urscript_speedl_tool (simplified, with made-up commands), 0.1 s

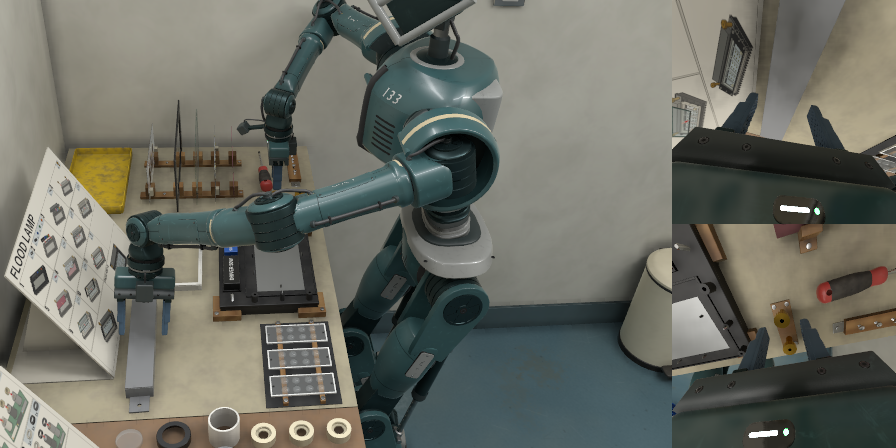R -79 1038 1593, -1 100 0, -12 0 99, 44. L -306 1068 1081, -5 96 -27, 98 10 16, 70. Base. Camera 1124, 4 59 81, 100 -7 0

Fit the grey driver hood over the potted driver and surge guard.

right: speedl(in_tool([0.000, 0.000, 0.000, 0.00, 0.00, 0.00]), a=5)
right: rq_move(152)
left: speedl(in_tool([0.003, 0.006, 0.068, 0.00, 0.00, 0.00]), a=5)
left: rq_move(93)
set_base([0.000, 0.000, 0.00])
